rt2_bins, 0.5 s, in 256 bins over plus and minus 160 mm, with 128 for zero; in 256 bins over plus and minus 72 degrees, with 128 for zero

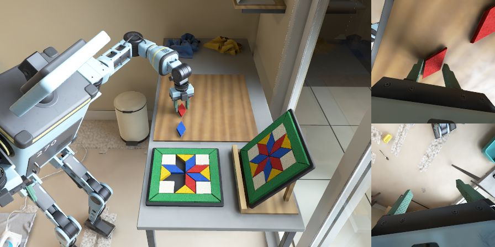R 332 -317 251, 0 0 -100, 20 98 0, 110. L 361 541 31, 0 0 -100, 62 79 0, 48. Base. Camera 977 -474 988, -38 64 -67, 86 51 0

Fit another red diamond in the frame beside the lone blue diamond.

0 128 128 128 128 128 128 0 128 128 128 128 128 128 171 128 128 128
